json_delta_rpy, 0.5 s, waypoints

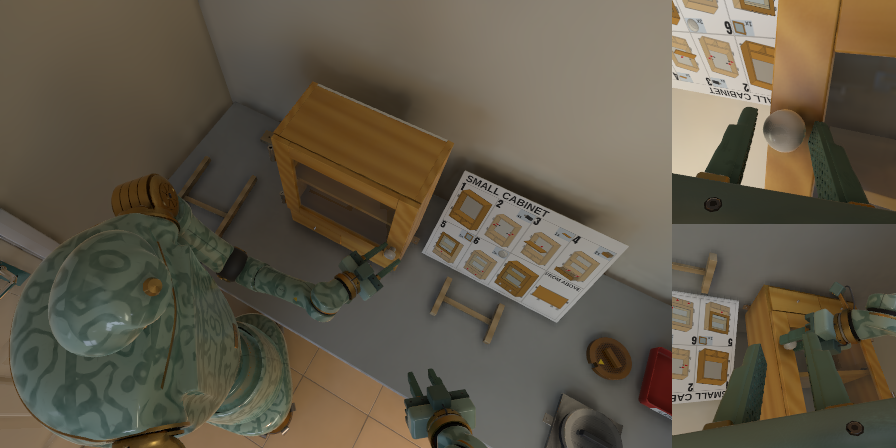R 534 -191 329, 2 66 -75, -100 5 2, 30. L 562 112 199, 88 44 -14, -42 89 14, 41. Base. Camera 363 -218 1181, 8 41 -91, 98 -20 -1

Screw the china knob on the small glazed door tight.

{"right": {"position": {"x": 0.0, "y": 1.2, "z": 0.3}}, "left": {"position": {"x": 0.3, "y": -0.1, "z": 0.1}, "rotation": {"roll": 9.3, "pitch": 4.9, "yaw": -1.0}, "grip": 0.25}, "base": {"forward": 0.1, "left": 0.2, "turn_left": 0.0}}
